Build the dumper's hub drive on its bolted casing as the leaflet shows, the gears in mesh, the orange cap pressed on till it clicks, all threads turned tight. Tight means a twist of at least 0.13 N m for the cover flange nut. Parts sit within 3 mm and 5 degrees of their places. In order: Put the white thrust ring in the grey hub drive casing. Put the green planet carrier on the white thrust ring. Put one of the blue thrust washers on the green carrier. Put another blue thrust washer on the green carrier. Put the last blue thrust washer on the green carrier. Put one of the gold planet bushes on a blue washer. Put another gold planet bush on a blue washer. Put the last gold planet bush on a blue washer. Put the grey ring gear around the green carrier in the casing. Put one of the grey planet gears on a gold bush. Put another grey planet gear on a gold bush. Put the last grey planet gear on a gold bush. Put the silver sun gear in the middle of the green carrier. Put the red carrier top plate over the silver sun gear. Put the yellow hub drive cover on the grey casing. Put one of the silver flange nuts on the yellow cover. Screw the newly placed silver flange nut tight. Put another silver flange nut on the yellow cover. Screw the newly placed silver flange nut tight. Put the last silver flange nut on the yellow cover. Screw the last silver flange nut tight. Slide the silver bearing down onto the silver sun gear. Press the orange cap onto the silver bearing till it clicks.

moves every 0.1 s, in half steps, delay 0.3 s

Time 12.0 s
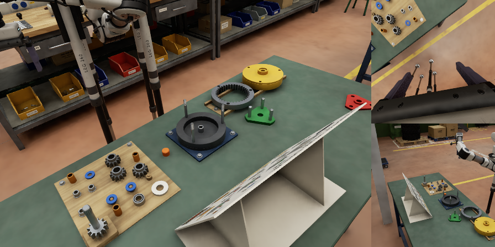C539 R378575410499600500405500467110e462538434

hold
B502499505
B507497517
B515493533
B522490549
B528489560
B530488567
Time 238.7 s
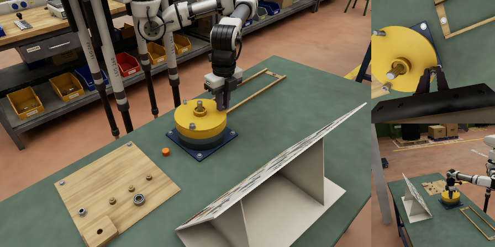C539 R524621418499600501589501545016e552561503

R499500497499616502500e504528499
R499500497499616502500
R499500497499616502500
R499500497499616502500
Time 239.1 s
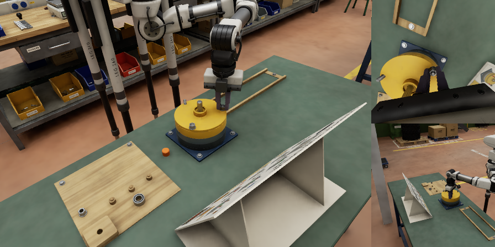C539 R524621418499600500593501464016e553565503

R499500497499616502500
R499500497499616502500
R499500497499616502500e501522496
R499500497499616502500
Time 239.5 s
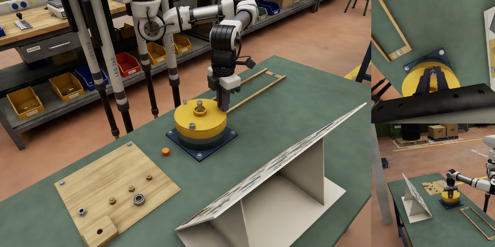C539 R524621418499600500527500404016e554570502

R499500497499616502500
R499500497499612502500
R499500497499592502500
R498500499499570502500
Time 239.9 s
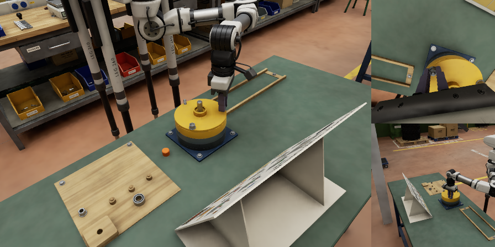C539 R524621418499600500456500410016e554573502

R498500499499552502500
R498500499499540502500e499514496
R499500497499530502500
R499500497499522502500
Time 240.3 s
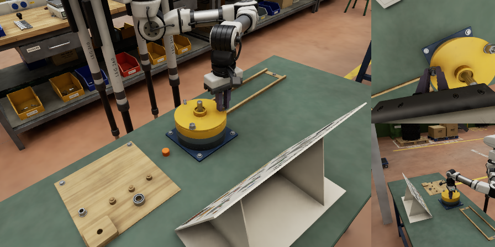C539 R524622418499600500410499456016e554575502

R498500499499514502500
hold
hold
R498500499500502500510
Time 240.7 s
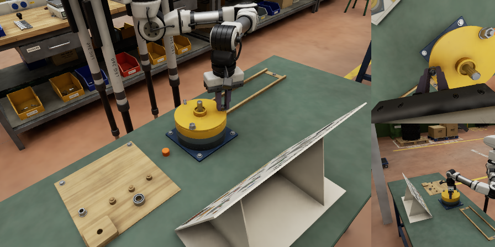C539 R524622418499600500402499478016e554576502

R498500499500502500508
hold
hold
hold
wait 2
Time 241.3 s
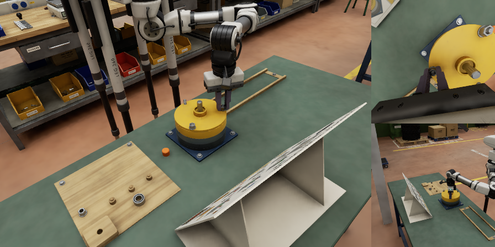C539 R524622418499600500402499480019e554576502

hold
R500478500
R499454497500498500500
R487444487500486500500e496438486
R466452474500474500504e493426470
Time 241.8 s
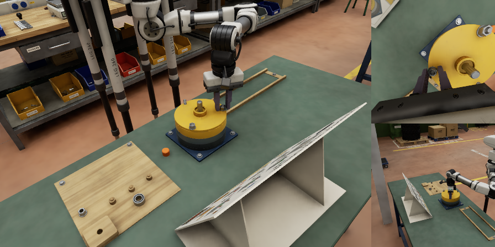C539 R524621418499600500402499480024e554576502

R438470453500466500500
R414488434500464500500
R402504426500464500500
R398514425498466499500
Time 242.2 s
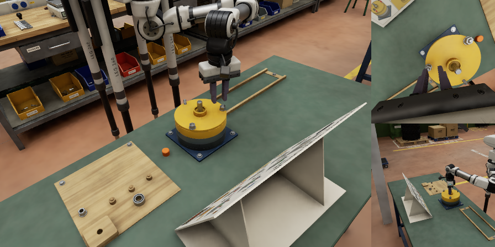C539 R517610413499600500406499465028e553564494

R398518425498464499500
R398520425498460499500
R400520426500456500500
R400522426500454500500
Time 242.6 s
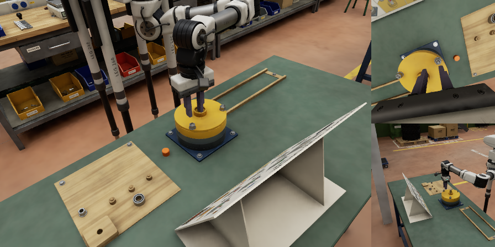C539 R499612399499600500416499445028e549561477

R400522426498452499500
R398520425498452499500
R400520426498454499500
R400520426497454501500
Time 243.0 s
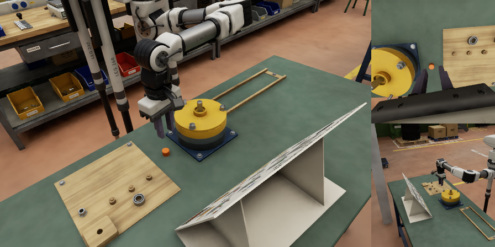C539 R475617381500600500442500419028e534559449

R400522426497456501500
R400522426498458499500
R400524426498464499500
R402524426498468499500
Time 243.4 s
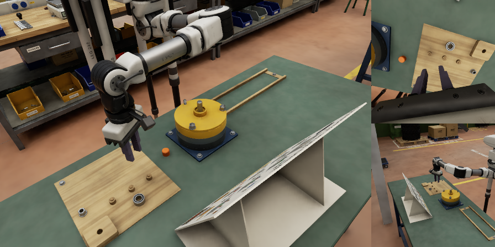C539 R457620367500600500468500405028e520560435

R405532429500468500500
R412538434500466500500
R436542452498468499500
R464538469498474499500
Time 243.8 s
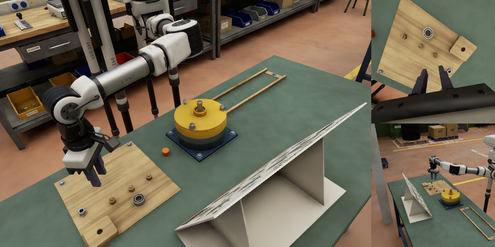C539 R433626350500600500496500400028e491565418

R486526485497484501500
hold
hold
hold
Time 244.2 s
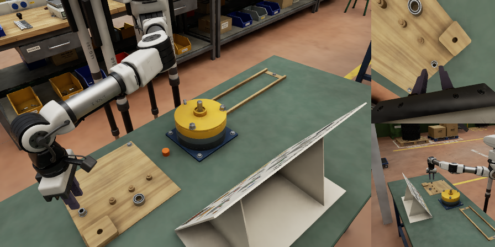C539 R424633342500600501514501401028e478570414

hold
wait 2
R500516500
R501532498501500498500
R501542498
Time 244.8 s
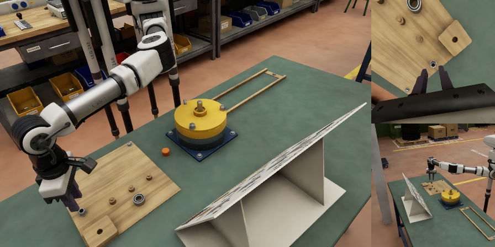C539 R423634342500600500515500401028e478570414

R500540500
R502534501500502500500
R502524501
R500512500
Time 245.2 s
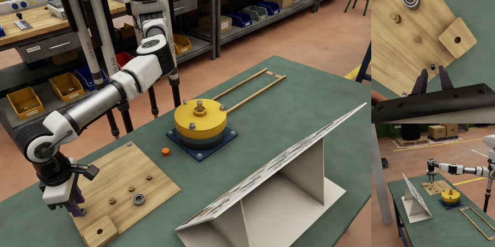C539 R424640342500600500515500401028e477573414

hold
hold
R500500500500500500479
hold
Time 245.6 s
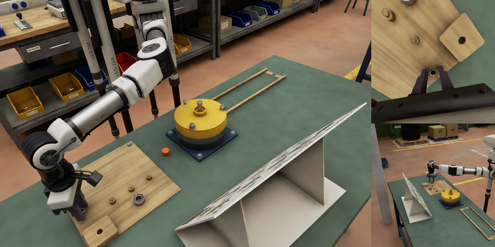C539 R424644342500600500515500401028e477576413

hold
hold
hold
hold
hold
